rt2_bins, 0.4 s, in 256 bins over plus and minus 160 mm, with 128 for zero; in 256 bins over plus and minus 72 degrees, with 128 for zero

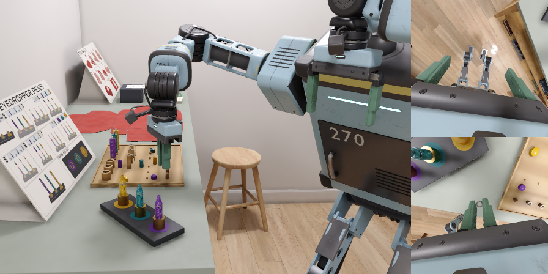R 434 -394 107, -1 -1 -100, -25 -97 1, 13. L 363 42 326, 0 0 -100, 0 -100 0, 110. Base. Camera 1083 393 526, -68 -66 -32, -71 71 2

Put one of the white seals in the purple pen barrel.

0 184 186 146 128 128 141 233 128 128 128 128 128 128 0 128 128 128
